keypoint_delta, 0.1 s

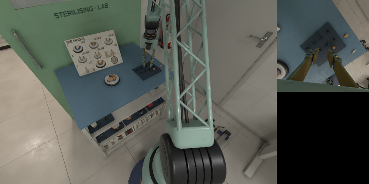R 82 671 887, -1 100 0, 98 1 -21, 42. Base. Camera 761, 0 77 64, 100 0 0

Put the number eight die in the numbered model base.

R544507513508501512500499488
